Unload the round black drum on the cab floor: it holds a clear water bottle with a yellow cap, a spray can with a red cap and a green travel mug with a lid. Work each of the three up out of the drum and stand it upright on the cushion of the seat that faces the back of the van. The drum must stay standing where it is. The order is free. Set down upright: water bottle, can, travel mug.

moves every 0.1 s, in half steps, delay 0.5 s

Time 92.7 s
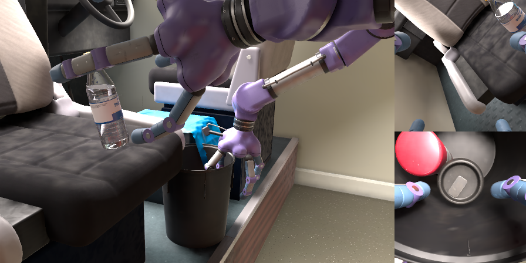C517 R529632532487599505590510543118t500431678i569501679m500569679r432500679 L473523391420535548552502585177t500599679i598500679m500402679r401500679

L468470580483500478500t500491500i489500500m500512500r512500500
L470472582483500478500t500491500i488500500m500512500r512500500
L470472582483500478500t500491500i488500500m500512500r512500500
L467474581483500478500t500491500i488500500m500512500r512500500
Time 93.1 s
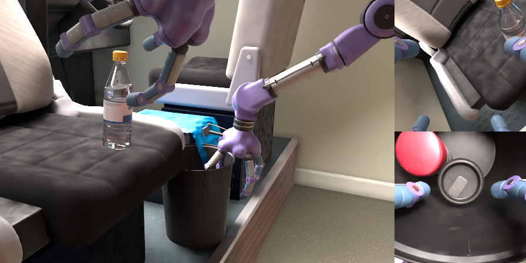C517 R529632532487599505590510543118t500431678i569501679m500569679r432500679 L467517408426551544553503585157t500591679i585500679m500415679r415500679

L467476578485500476500t500491500i488500500m500512500r512500500
L472486571484500479500t500489500i488500500m500512500r512500500
L473500561485500481500t500488500i488500500m500512500r512500500
L476514547486500483500t500488500i494500500m500506500r506500500
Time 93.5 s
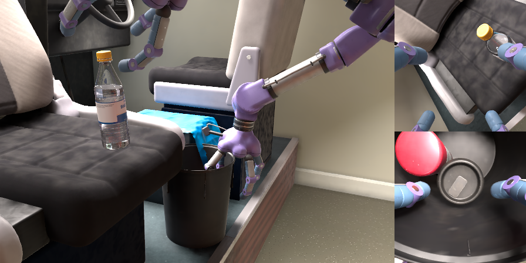C517 R529632532487599505590510543118t500431678i569501679m500569679r432500679 L461511425436566538554505584131t500580679i571500679m500429679r429500679

L477522534489500483500t500487500i494500500m500506500r505500500
L482530524490500485500t500488500m500503500
L484534520490500488500t500495498i489500497m500511497r511500497
L485536514491500489500t500496500i499500500m500501500r501500500
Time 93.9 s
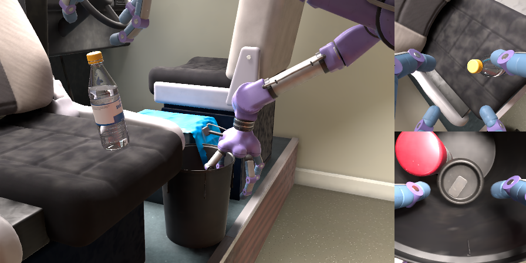C517 R529632532487599505590510543118t500431678i569501679m500569679r432500679 L455507441447580530556506583104t500568679i557500679m500444679r444500679

L487534509492500488500t500498500
L489534505493500490500
L491534504495500492500
L491534504495500492500
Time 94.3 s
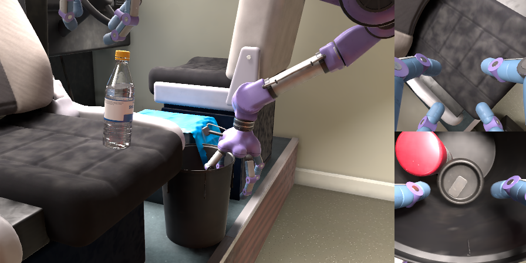C517 R529632532487599505590510543118t500431678i569501679m500569679r432500679 L451512449458588523557506582080t500551679i548500679m500452679r452500679

L488534503493500493500
L489530505493502493500
L493526504496502493500
L494514502498500497500
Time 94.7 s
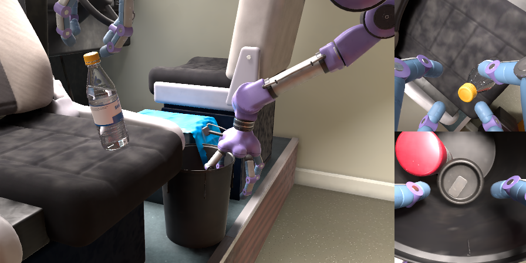C517 R529632532487599505590510543118t500431678i569501679m500569679r432500679 L448519451466592517557506582074t500547679i546500679m500454679r453500679

hold
L500500500
hold
hold
